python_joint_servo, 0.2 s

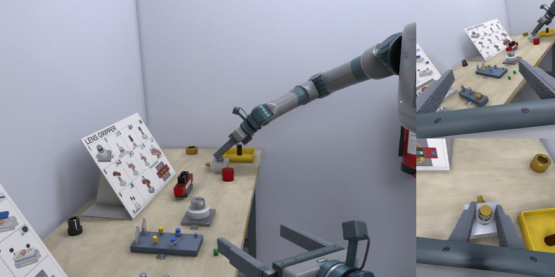R joints 45 65 -67 106 19 -62 -99, 674 -502 72, 68 -29 -68, -39 -92 0, 37. L joints 4 39 22 88 -63 77 -79, 578 428 200, 56 -83 -7, -83 -55 -11, 128. Torso joints 779. Base. Camera 615 1040 551, 7 -96 -26, -100 -6 -5
right.servo_j([0.779, 1.128, -1.161, 1.848, 0.332, -1.078, -1.730])
right.gripper.move(0.037)
left.servo_j([0.076, 0.675, 0.385, 1.541, -1.104, 1.341, -1.372])
left.gripper.move(0.128)
torso.move(0.779)
base.move(0.000, 0.000, 0.000)

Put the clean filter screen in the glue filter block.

right.servo_j([0.779, 1.126, -1.161, 1.845, 0.332, -1.077, -1.731])
right.gripper.move(0.056)
